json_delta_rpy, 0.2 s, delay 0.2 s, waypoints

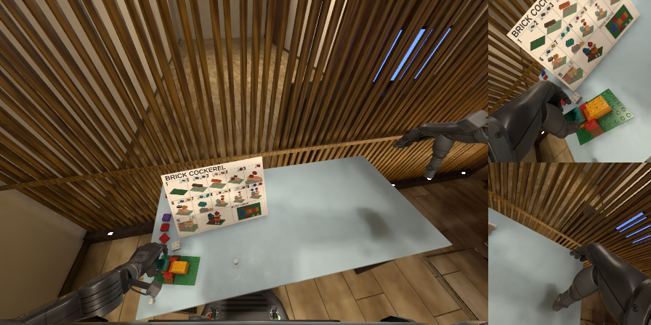R 393 -469 445, 0 0 -100, 100 0 0, 96, tips 15 -12 123, 21 106 124, 4 106 125, -13 107 122, -28 104 102. L 216 288 106, 1 -2 -100, -100 7 -1, 24, tips 15 -19 124, 15 -74 125, 7 -42 70, -10 -41 62, -21 -40 56. Base. Head 0 46. Camera 69 -1 760, 70 0 -72, 0 -100 0

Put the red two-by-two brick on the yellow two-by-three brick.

{"right": {"position": {"x": 0.4, "y": -0.2, "z": -0.2}, "rotation": {"roll": 0.1, "pitch": 0.0, "yaw": 0.0}}, "left": {"position": {"x": 40.0, "y": 20.0, "z": 20.0}, "rotation": {"roll": 2.7, "pitch": 0.1, "yaw": -18.3}, "grip": 0.26, "thumb": {"thumb_x": 0.1, "thumb_y": 0.4, "thumb_z": 0.0}, "index": {"index_x": 0.0, "index_y": -0.2, "index_z": 0.0}, "middle": {"middle_x": 0.0, "middle_y": -0.6, "middle_z": 4.2}, "ring": {"ring_x": 0.0, "ring_y": 0.2, "ring_z": 3.2}, "little": {"little_x": 0.0, "little_y": 0.2, "little_z": 2.7}}, "base": {"forward": -0.4, "left": -0.3, "turn_left": 0.0}, "head": {"pan": -0.1, "tilt": 0.0}}
